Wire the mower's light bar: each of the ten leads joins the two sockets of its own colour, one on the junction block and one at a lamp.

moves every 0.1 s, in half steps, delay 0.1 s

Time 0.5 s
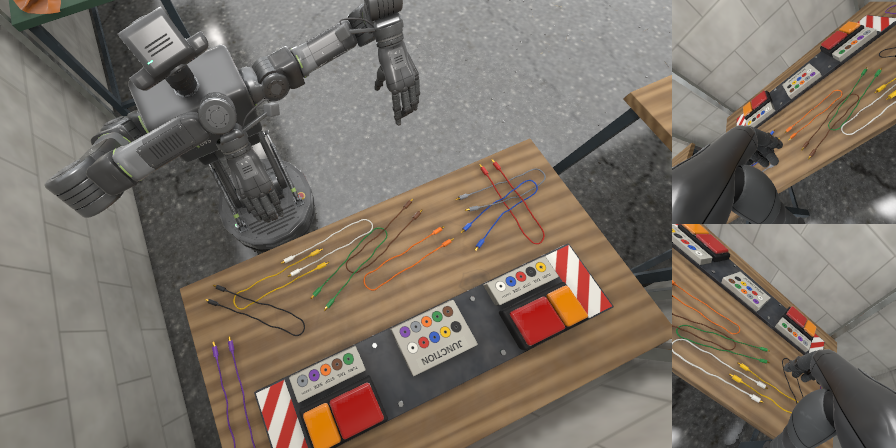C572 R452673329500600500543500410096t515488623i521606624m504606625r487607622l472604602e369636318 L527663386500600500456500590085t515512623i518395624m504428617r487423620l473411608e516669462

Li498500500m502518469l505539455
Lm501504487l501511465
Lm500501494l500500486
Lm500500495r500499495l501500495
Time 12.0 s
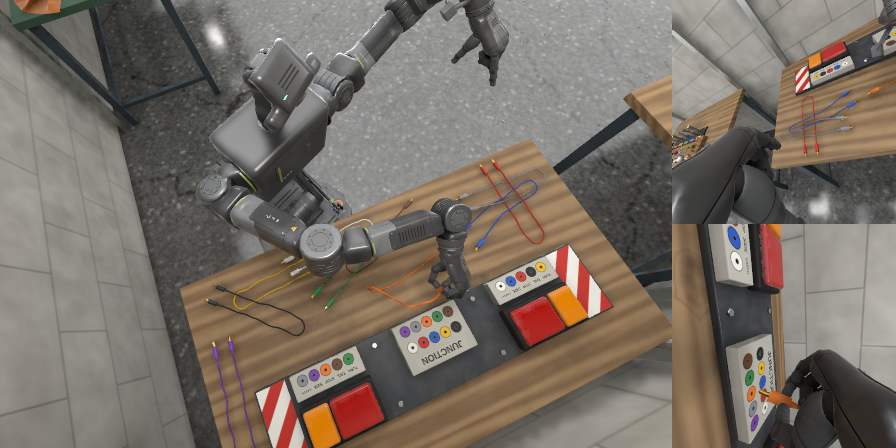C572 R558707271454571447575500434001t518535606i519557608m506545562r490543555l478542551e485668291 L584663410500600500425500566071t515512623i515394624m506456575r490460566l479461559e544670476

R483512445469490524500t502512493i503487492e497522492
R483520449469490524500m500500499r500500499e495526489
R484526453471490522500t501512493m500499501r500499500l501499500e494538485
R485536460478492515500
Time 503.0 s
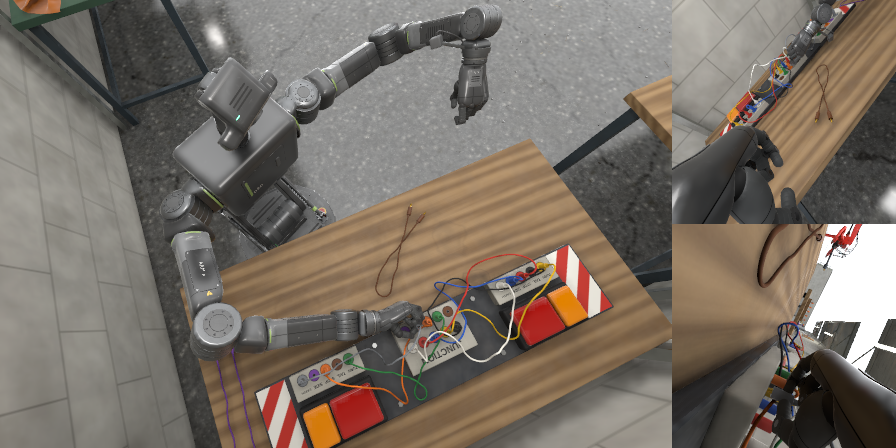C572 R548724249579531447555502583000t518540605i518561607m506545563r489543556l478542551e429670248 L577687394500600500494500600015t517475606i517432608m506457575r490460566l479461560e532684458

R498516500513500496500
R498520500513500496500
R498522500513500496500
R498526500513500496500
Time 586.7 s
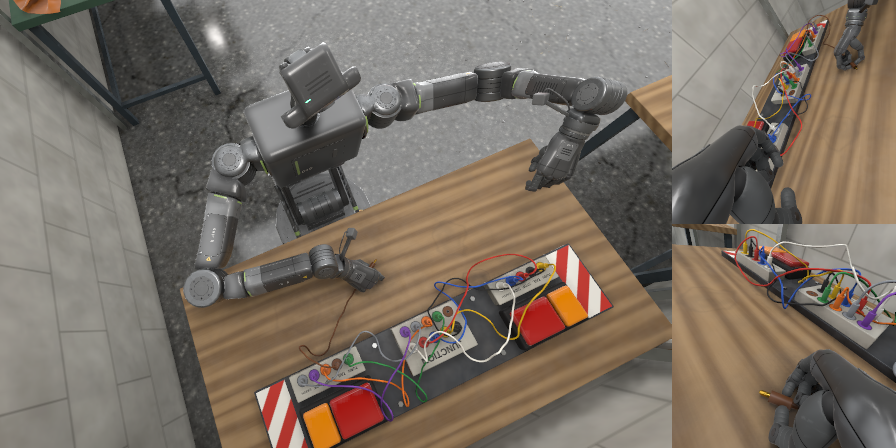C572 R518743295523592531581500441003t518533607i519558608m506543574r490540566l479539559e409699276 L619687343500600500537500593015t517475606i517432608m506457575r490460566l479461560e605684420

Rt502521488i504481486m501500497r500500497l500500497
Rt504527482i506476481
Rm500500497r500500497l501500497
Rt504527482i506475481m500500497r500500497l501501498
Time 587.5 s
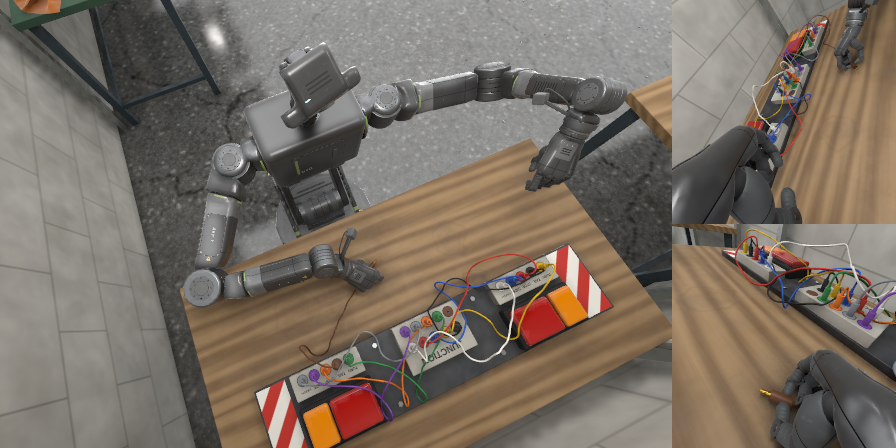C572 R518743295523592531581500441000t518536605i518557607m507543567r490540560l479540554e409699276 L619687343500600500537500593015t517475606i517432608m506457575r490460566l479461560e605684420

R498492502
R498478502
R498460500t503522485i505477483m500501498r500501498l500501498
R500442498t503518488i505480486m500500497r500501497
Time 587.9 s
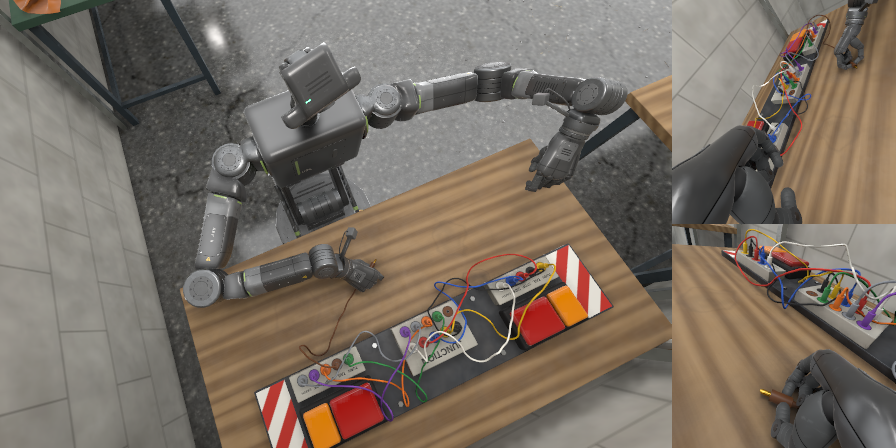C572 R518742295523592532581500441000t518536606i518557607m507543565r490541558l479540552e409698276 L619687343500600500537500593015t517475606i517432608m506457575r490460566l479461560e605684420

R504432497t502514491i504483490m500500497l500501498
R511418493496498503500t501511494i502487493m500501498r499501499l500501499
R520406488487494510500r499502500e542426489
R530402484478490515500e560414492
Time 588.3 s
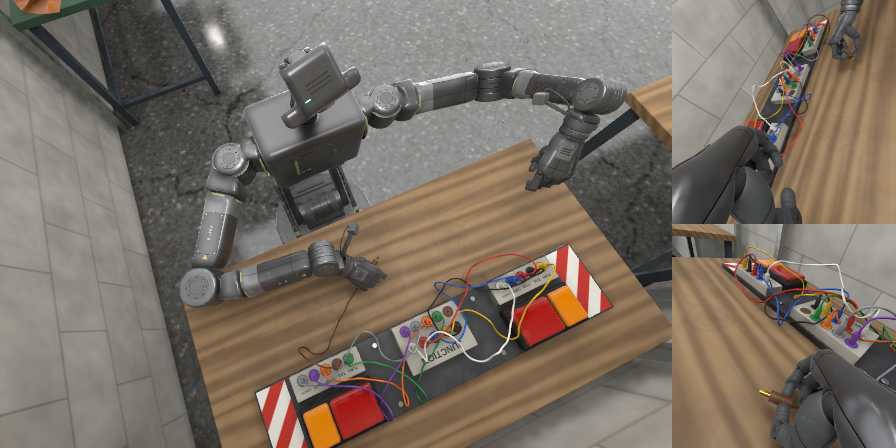C572 R519729294522593531581500441001t518535606i520557608m507544562r490542555l478542550e411691275 L619687343500600500537500593015t517475606i517432608m506457575r490460566l479461560e605684420

R537410481471490518500e573414498
R539424481467488520500t504513492m500501501
R539438479467488520500
R539448477467488520500
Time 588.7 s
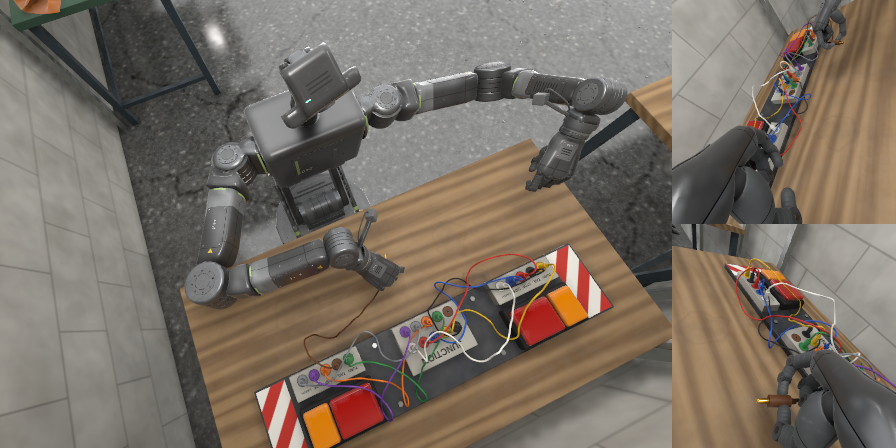C572 R527709289507599511586500449001t516535606i525555607m507545562r490543555l478542550e428671275 L619687343500600500537500593015t517475606i517432608m506457575r490460566l479461560e605684420

R539458477465488520500t505513492i497488492l500500501
R539462477463488517500t505516490i497486490
R539470477466488516500t505519488i499483488
R540476475466488516500t504522486i504481487
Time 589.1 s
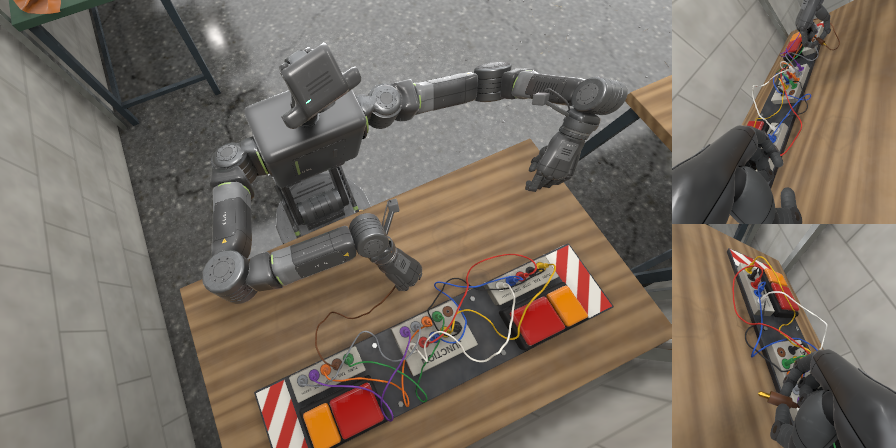C572 R534702284495599489589500455002t518534606i519556607m507546562r490544555l478542551e438663278 L619687343500600500537500593015t517475606i517432608m506457575r490460566l479461560e605684420

R542480475464486515500t503524484i505479484
R541484477464488513500t503526482i505477482
R539490477464488513500t504527480i506476480e553476527
R539494477462488513500t504527481
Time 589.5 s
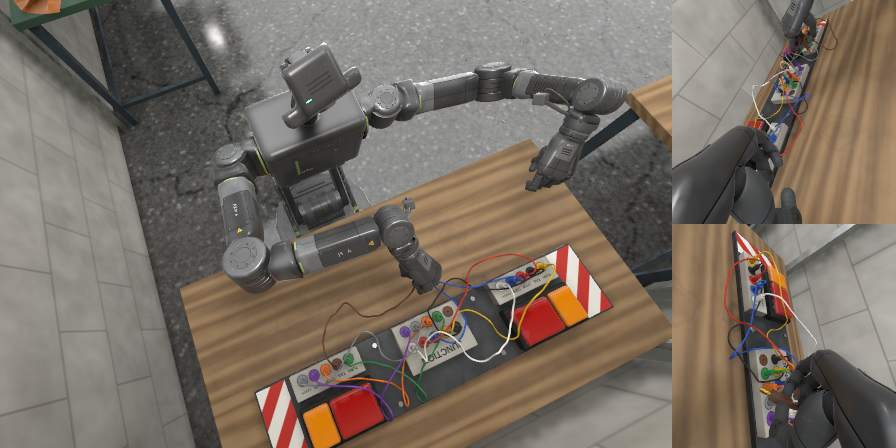C572 R544698277485591462593500464001t519535606i519556607m507546562r490544556l478542551e453656284 L619687343500600500537500593015t517475606i517432608m506457575r490460566l479461560e605684420

R539498477462486511500
R539502477462486511500
R538506475462488509500e545526514
R537512477462488509500e542548506
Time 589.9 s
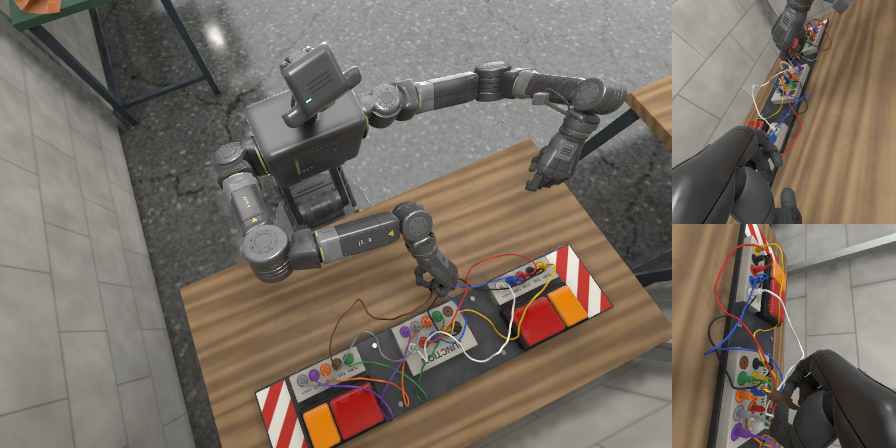C572 R552697271482578440596500472001t520535605i519557607m507546562r490544556l478542551e459655288 L619687343500600500537500593015t517475606i517432608m506457575r490460566l479461560e605684420

R535518476462488509500e538564501
R535524476461486507500e538562503
R535528476463486505500e534562504
R533538480463488505500e526574503
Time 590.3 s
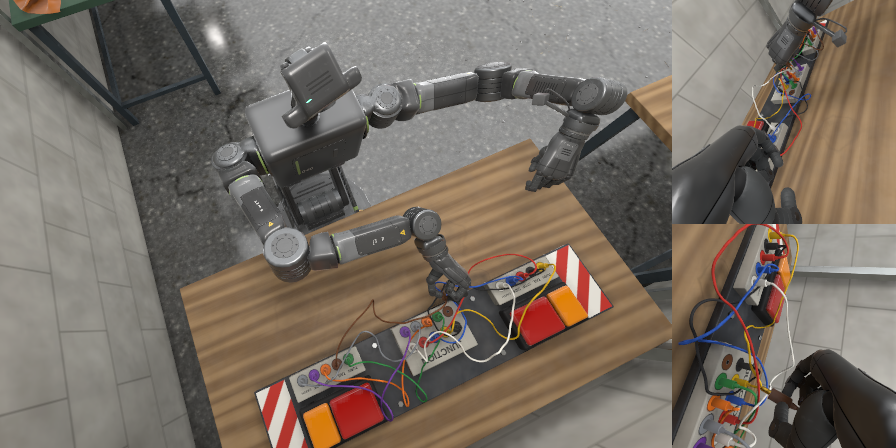C572 R561701265485555418598500482001t520535605i519557607m507546562r490544556l478542551e469669289 L619687343500600500537500593015t517475606i517432608m506457575r490460566l479461560e605684420

R529550480465488505500t502524484i506477483e527582506
R524558483473490505500t502526481i506475480e519586507
R516558488486496500500e513584508
R507546495t502523484i505478483l501500499e509568507
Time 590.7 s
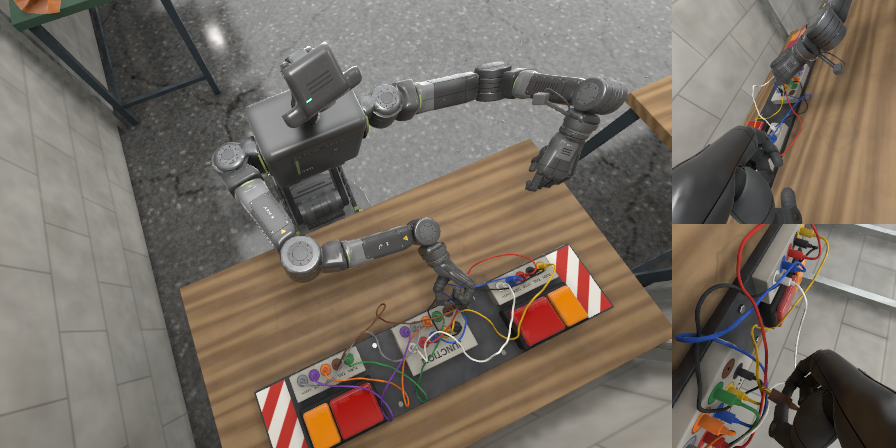C572 R567709260489538408599501488001t520535605i519557608m507546562r490544556l478542551e472681289 L619687343500600500537500593015t517475606i517432608m506457575r490460566l479461560e605684420

R500522498t501519488i504481487m500500498r500501498l500501499
Rt500517491i503483490l500501498
Rt500514493i503485492m500500499r500500499l500500499
Rl501499500
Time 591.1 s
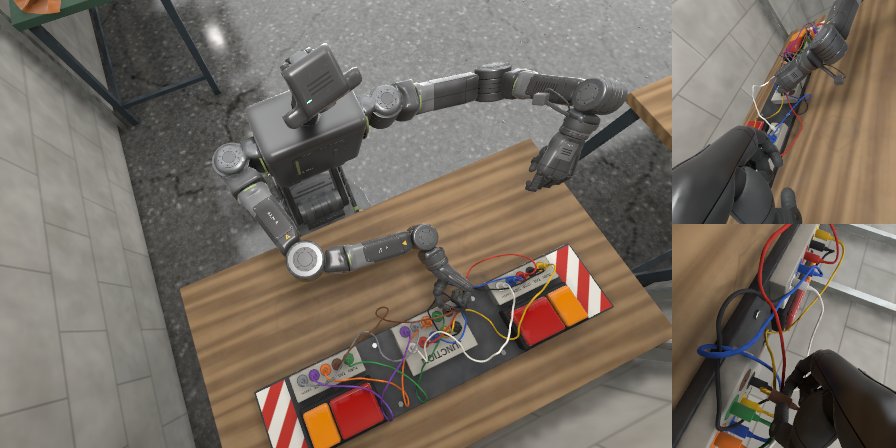C572 R568716260490536407599500489001t519535606i519557608m507546561r490544554l477543550e472690290 L619687343500600500537500593015t517475606i517432608m506457575r490460566l479461560e605684420

hold
hold
Rm500500501r500500501l500500501
R496498501
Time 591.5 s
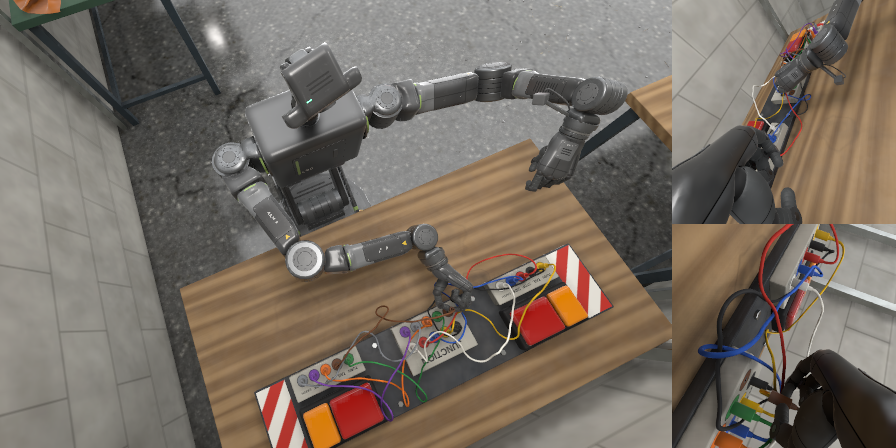C572 R568716260490536407599500489002t518534606i518557608m507546561r490544554l478542549e472690290 L619687343500600500537500593015t517475606i517432608m506457575r490460566l479461560e605684420

R497504504496500501500
R497514504494500503500
R499518504492500503500
R499516504492500501500e505524509
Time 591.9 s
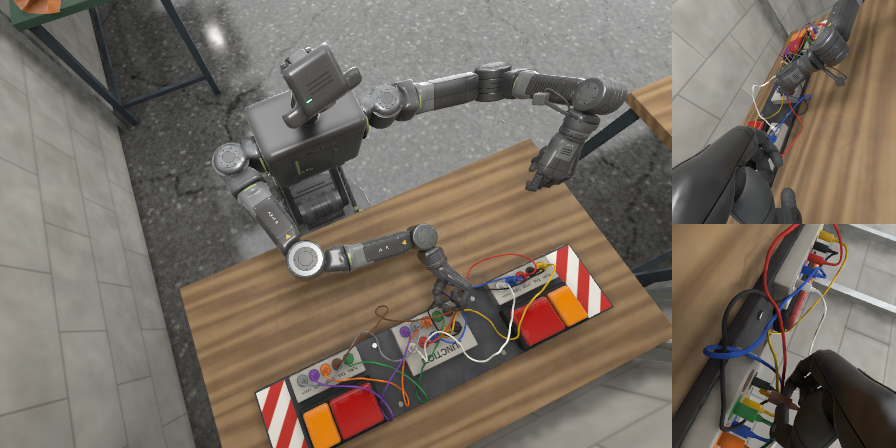C572 R568718260489533406599501489002t518534606i518556608m507546562r490544555l478542550e473692291 L619687343500600500537500593015t517475606i517432608m506457575r490460566l479461560e605684420

R499512504e505528509
R498508502e503524506
R503502494
R509498491
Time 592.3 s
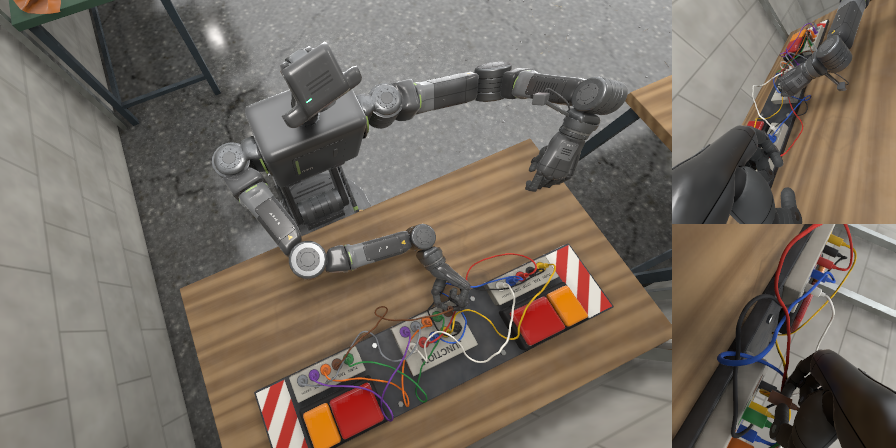C572 R568720260489530405599501489002t518534606i518556608m507546562r490544555l478542550e473696292 L619687343500600500537500593015t517475606i517432608m506457575r490460566l479461560e605684420

R507496493
hold
hold
hold
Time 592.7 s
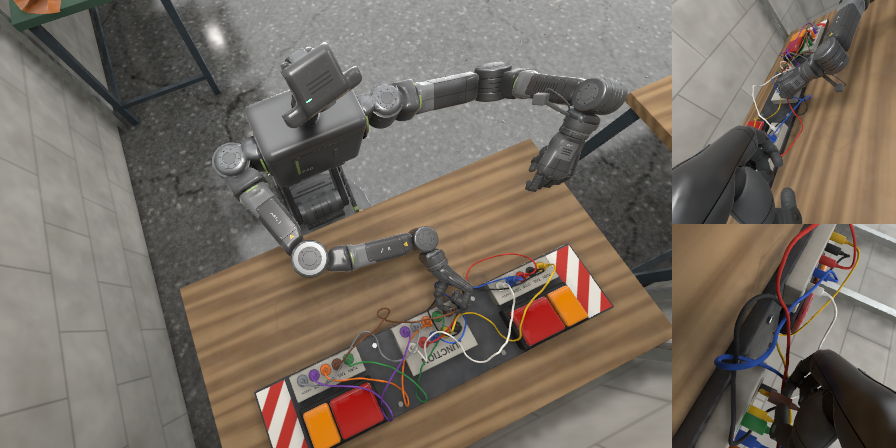C572 R570720259489530405599501489002t518534606i518556608m507546562r490544555l478542550e474696292 L619687343500600500537500593015t517475606i517432608m506457575r490460566l479461560e605684420

R498502502
R500508500
R500510502
R498508502
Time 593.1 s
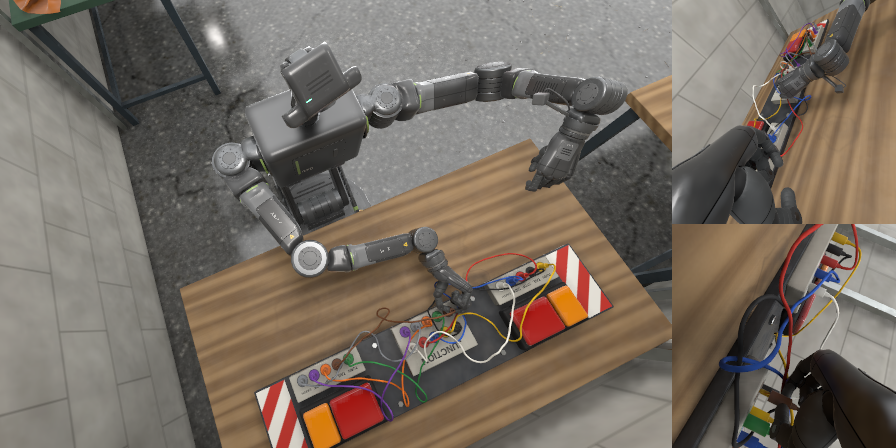C572 R570722259489530405599501489002t518534606i518556608m507546562r490544555l478542550e474696293 L619687343500600500537500593015t517475606i517432608m506457575r490460566l479461560e605684420

R498506502
Rt502517491i504484490m500499501
Rt502519489i504482488
R496502499t503522486i505479485
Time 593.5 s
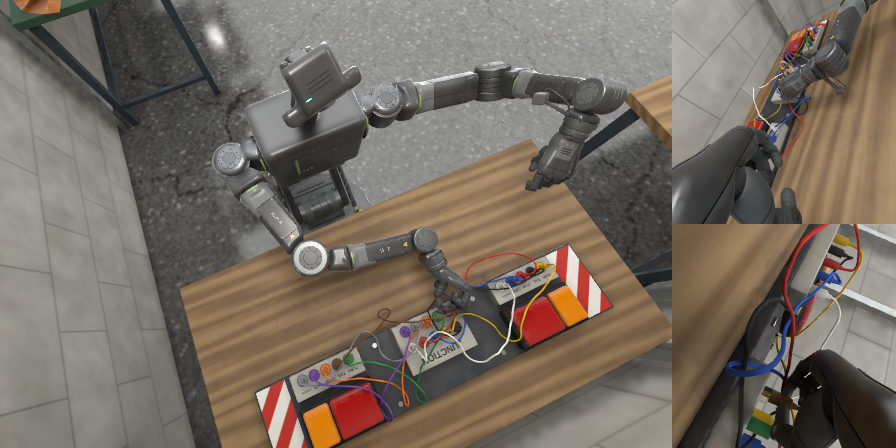C572 R570722259489530405599500489001t517535606i518556608m507545563r490544555l478542550e475697293 L619687343500600500537500593015t517475606i517432608m506457575r490460566l479461560e605684420

Rt503524484i505477483
Rt504527482i506475480
R496506499501500496500t505529479i507473477
R494512499501500490500
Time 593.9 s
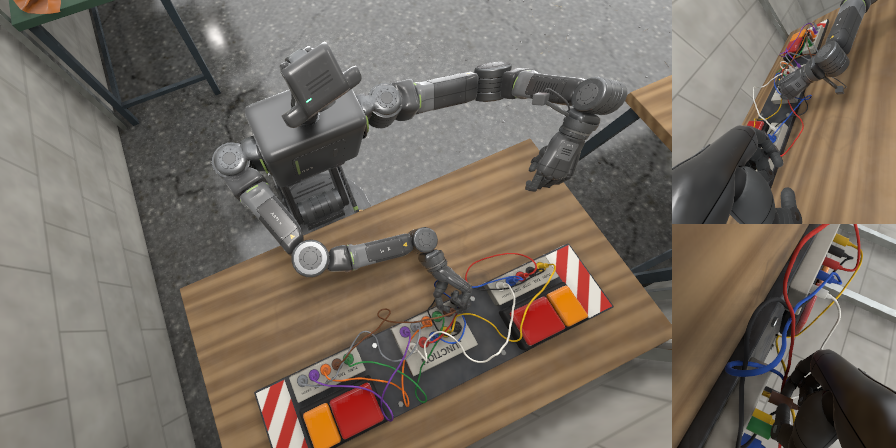C572 R570723259490530405599499489000t517535606i518557608m507545563r490544555l478542550e474697293 L619687343500600500537500593015t517475606i517432608m506457575r490460566l479461560e605684420

R494516499502500488500
R496516499500500488500
R496518501500500488500
R496522501502500488500
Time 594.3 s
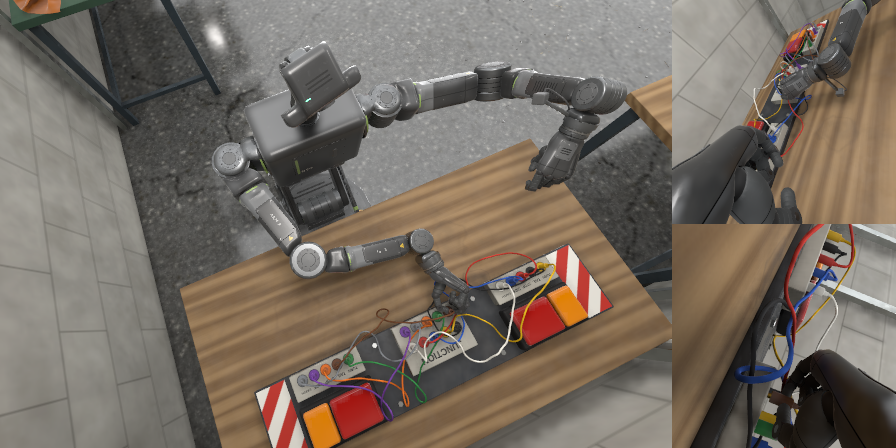C572 R570724259493531405599490489000t516536606i518557608m507545563r490544555l478542550e473700292 L619687343500600500537500593015t517475606i517432608m506457575r490460566l479461560e605684420

R496526499502500488500
R496528497502500488500e494532503
Re495534505
R496520497
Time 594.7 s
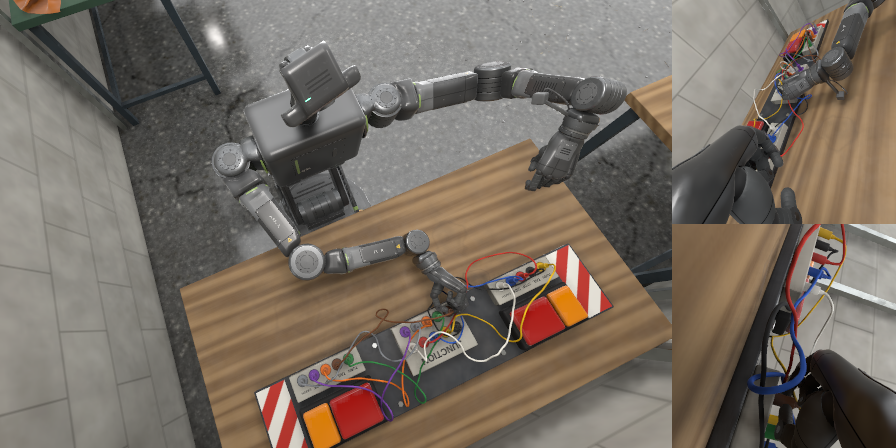C572 R570726259495532405598482489000t514536606i518557608m507545563r490544555l478542550e472703292 L619687344500600500537500593015t517475606i517432608m506457575r490460566l479461560e605684420

R498520498504500501500
R498520498506498501500
R496518497508498501500
R498516498505500505500
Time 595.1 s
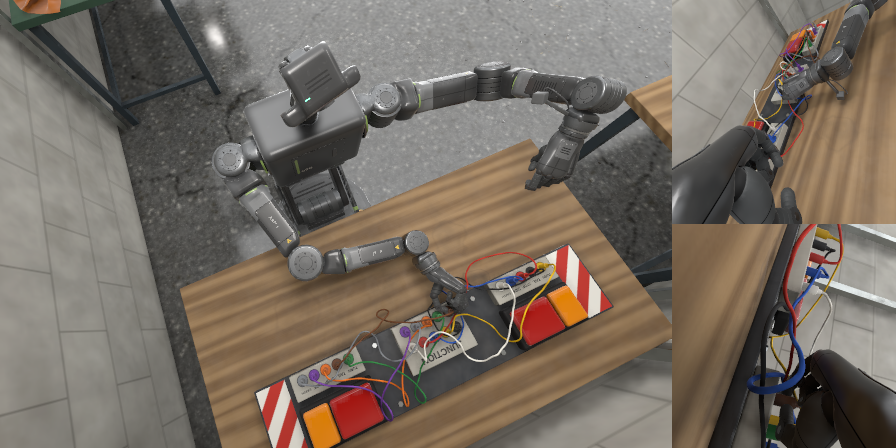C572 R570726259496534406598482490000t513537606i518558608m507545563r490544555l478542550e471705292 L619687344500600500537500593015t517475606i517432608m506457575r490460566l479461560e605684420

R498510498502500512500
R500500500497500522500
R500492500495500526500
R500488502495502526500
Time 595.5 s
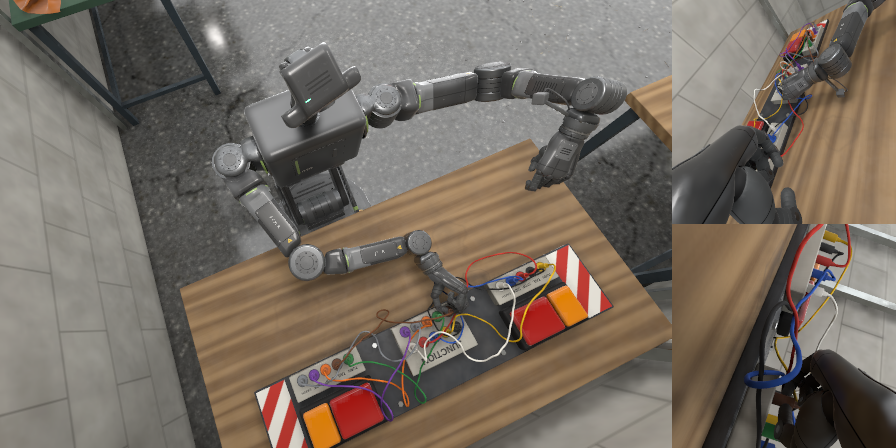C572 R570726259493533406599492489000t515536606i518557608m507545563r490544555l478542550e472704292 L619687343500600500537500593015t517475606i517432608m506457575r490460566l479461560e605684420

R498488502496500516500
R498490502
R496498501499500494500
R496504501499500490500
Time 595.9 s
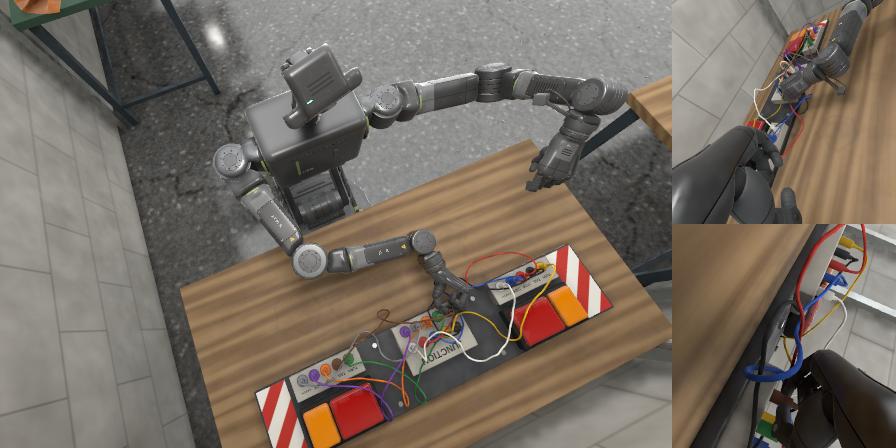C572 R570725258490531405599500489000t518536606i518557608m507545563r490544555l478542550e474701293 L619687343500600500537500593015t517475606i517432608m506457575r490460566l479461560e605684420

R498506502501500492500
Rt504525483i506475482m500501499
Rt504521486i505478485r500500499
hold
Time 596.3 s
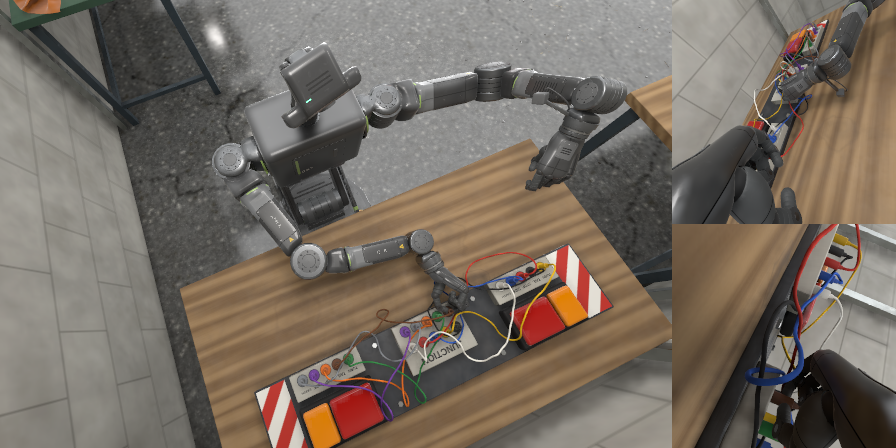C572 R570725259491531405599496489001t516536606i518557608m507545562r490544555l478542550e473702293 L619687343500600500537500593015t517475606i517432608m506457575r490460566l479461560e605684420

Rt505524484i506476482
Rt504521487i505480486m500499501r500499501l501499501
Rt503509496i502492494m500498506r500499503
Rt501495500i499507499m500500508r500497506l501498507
Rt501490501i499511499m500499509r500498506l501498506
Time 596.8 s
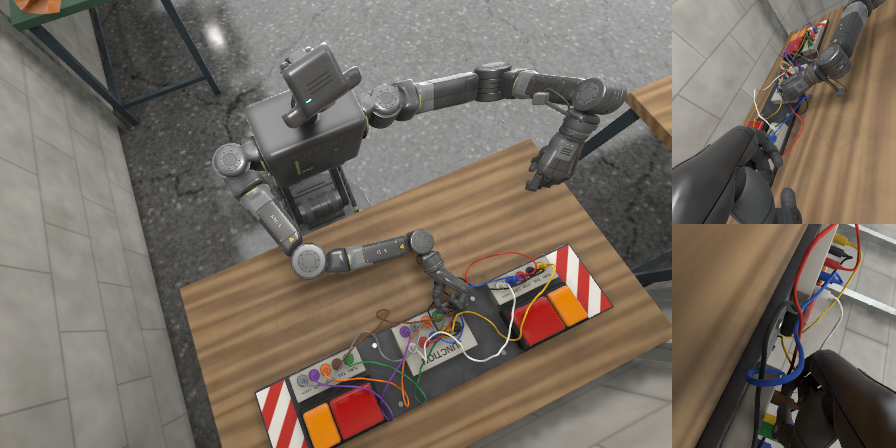C572 R570725259491531405599496489002t516534606i518558608m507544567r490542558l478541552e473702293 L619687343500600500537500593015t517475606i517432608m506457575r490460566l479461560e605684420

Rt501489502i498512500m500498505r500499505
Rt501493500i499510500m500499504l500500502
Rt500498499r500500502l500500502
Rt500501499m500501502r500500502
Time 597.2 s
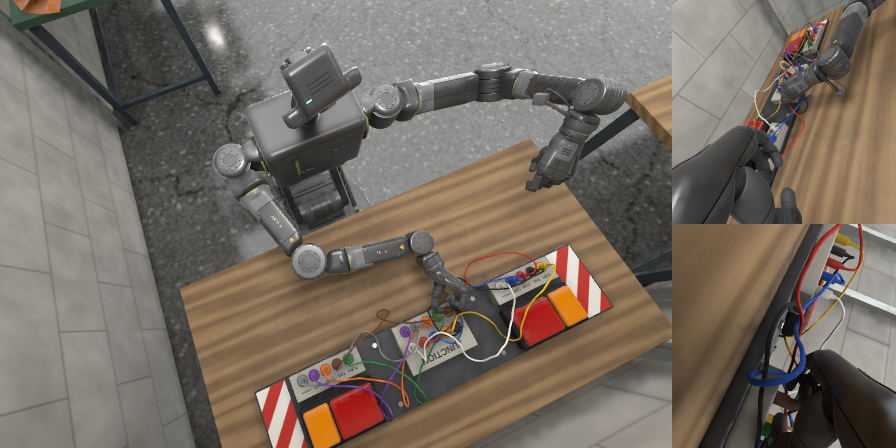C572 R570726258491531405599496489017t517524606i517571607m507543573r490541563l478539558e473703293 L619687343500600500537500593015t517475606i517432608m506457575r490460566l479461560e605684420

R497492504r500500502l500500502
R497480506i500500501r500500502
R498466514
R499456524i500499501l501500500
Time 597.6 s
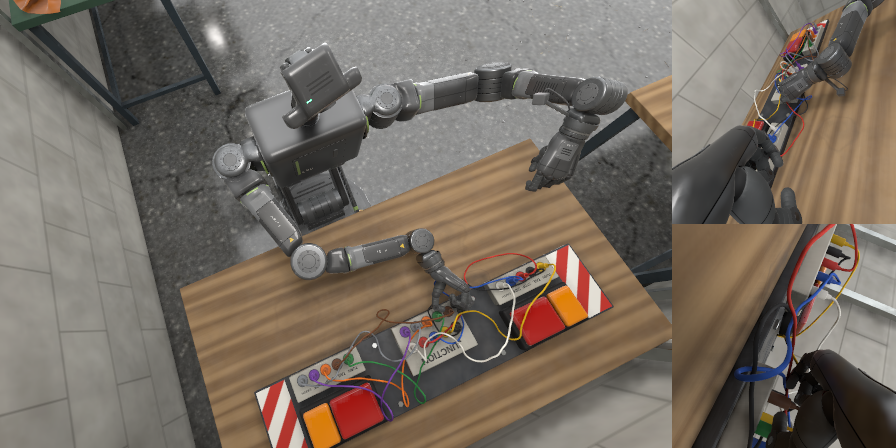C572 R570724259491531405599496489017t517526606i517571607m507544574r490541565l478539559e473702293 L619687343500600500537500593015t517475606i517432608m506457575r490460566l479461560e605684420

R502450543i500498500
R504450563i500498500
R488444557i500498500
R460428527e484460482
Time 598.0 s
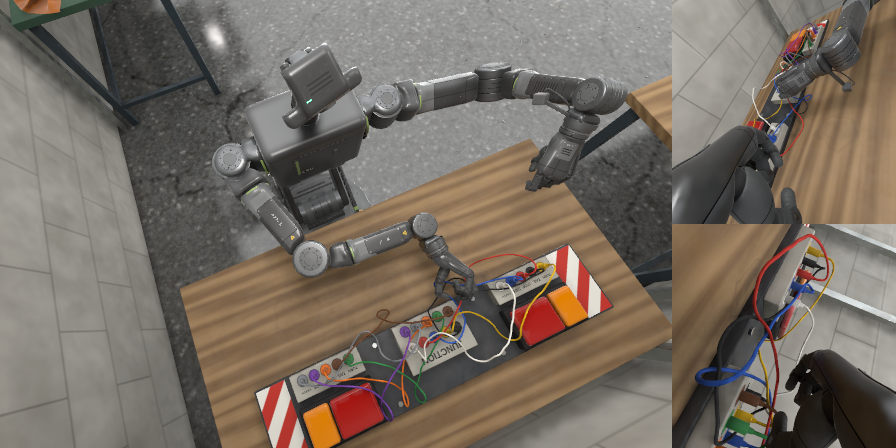C572 R571715269491531405599496490016t517526606i517569608m507544574r490541566l479539559e475699294 L619687343500600500537500593015t517475606i517432608m506457575r490460566l479461560e605684420

R428424496502502498500e453438457
R405436485508502499500e432426447
R391450484514504500500e418438447
R387458483518504498500e413462454
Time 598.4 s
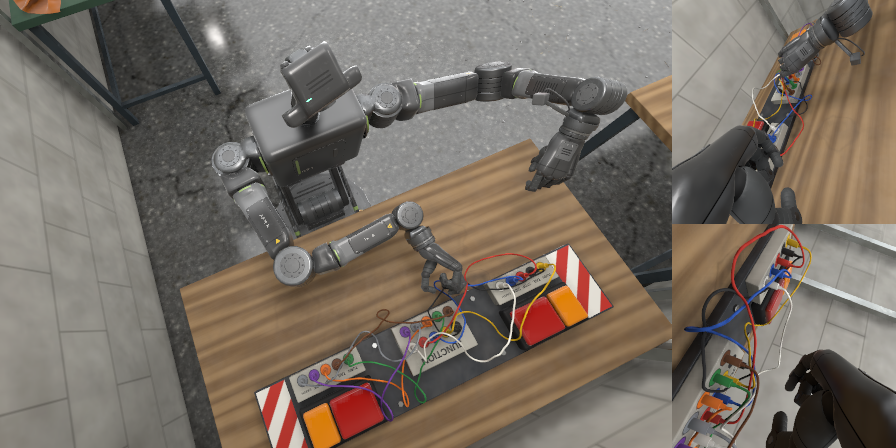C572 R556701269491535407599496489015t517526606i517568608m507544574r490541566l479539559e467688286 L619687343500600500537500593015t517475606i517432608m506457575r490460566l479461560e605684420

R385464485523506497500e409482460
R383470484522506499500e404492465
R381474482522504499500e401496473
R381476482523504497500e400498481
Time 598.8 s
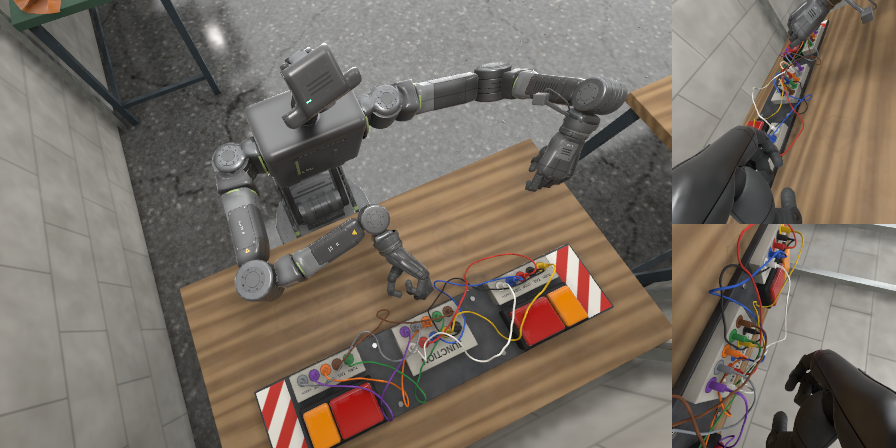C572 R530694266489550414599496486015t517526606i517568608m507544574r490541566l479539559e442682276 L619687343500600500537500593015t517475606i517432608m506457575r490460566l479461560e605684420

R381478484523506497500e393500484
R383480484523506497500
R383482483523504497500
R379484482525504497500
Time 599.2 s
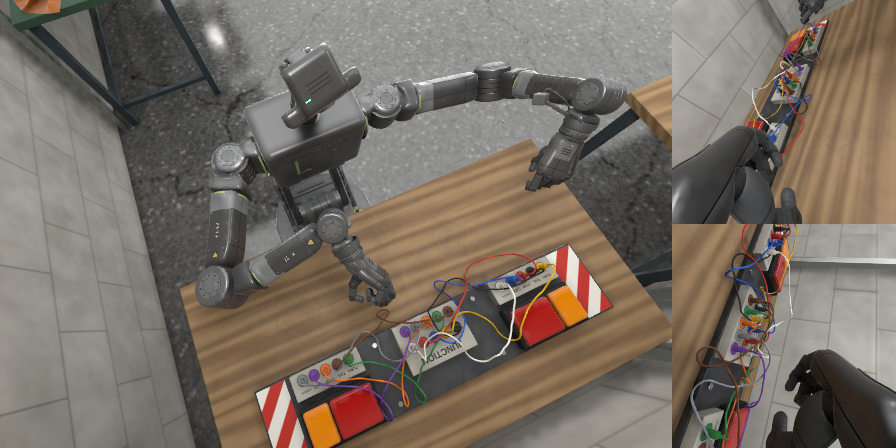C572 R509691263489561422598496483015t517526606i517568608m507544574r490541566l479539559e425682273 L619687343499600500537500593015t517475606i517432608m506457575r490460566l479461560e605684420

R379486482525506497500
R379486482523506497500
R383486483523504497500
R381488482523504495500
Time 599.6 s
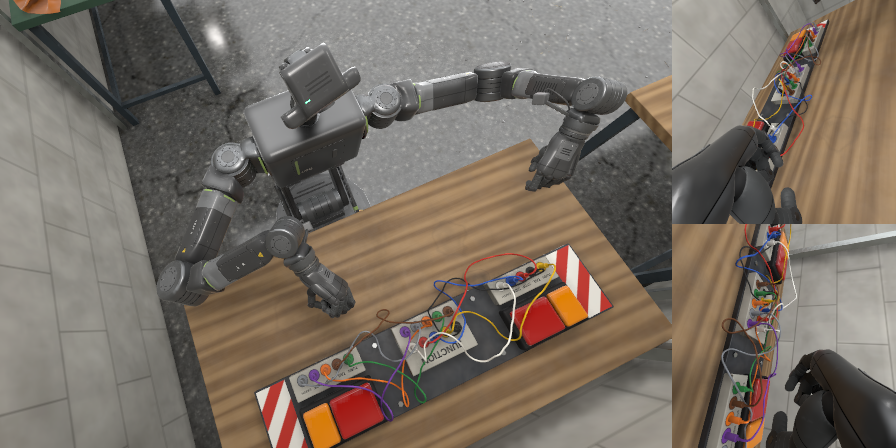C572 R482689259488575435598498479015t517526606i517568608m507544574r490541566l479539559e395685278 L619687343500600500537500593015t517475606i517432608m506457575r490460566l479461560e605684420

R381488484525504495500
R383490484525506495500
R383490483525506495500
R381492482525504495500
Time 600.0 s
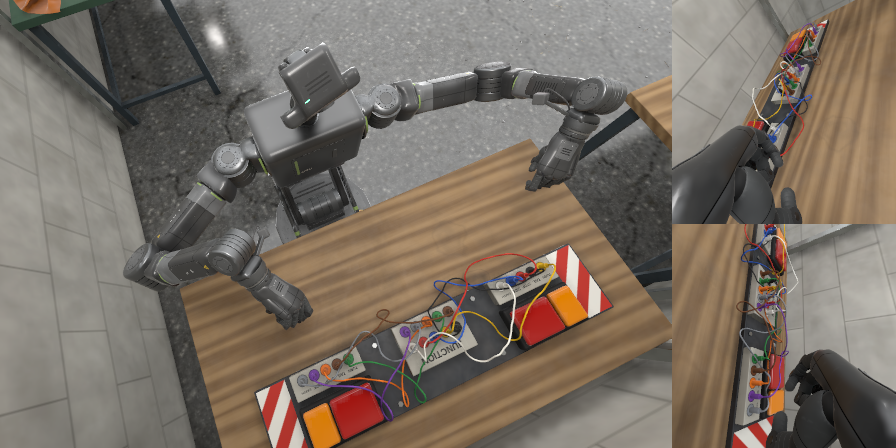C572 R458687256489585449597498476015t517526606i517568608m507544574r490541566l479539559e374685290 L619687343500600500537500593015t517475606i517432608m506457575r490460566l479461560e605684420

R379492482525504495500
R381494482525506493500
R381494482527506494500
R383494483527504494500
